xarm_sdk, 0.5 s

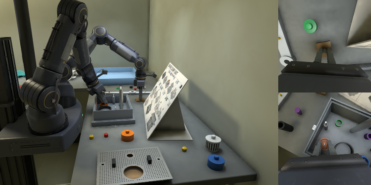R 294 110 56, 39 23 -89, 51 -86 0, 22. L 530 237 25, 0 -1 -100, -17 -98 1, 15. Base. Camera 309 -995 451, 16 94 -30, 99 -17 1
right.set_servo_cartesian([294.3, 109.7, 55.8, 179.8, -26.9, 30.7])
right.set_gripper_position(170)
left.set_servo_cartesian([529.7, 236.8, 24.8, 179.6, 0.1, -10.0])
left.set_gripper_position(120)
base.move(0.0, 0.0, 0.0)

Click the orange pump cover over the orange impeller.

right.set_servo_cartesian([303.3, 79.6, 109.0, 180.1, -24.3, 28.6])
left.set_servo_cartesian([507.2, 213.9, 76.8, 179.7, -0.1, -2.0])
left.set_gripper_position(0)
base.move(-0.1, -0.1, 0.0)
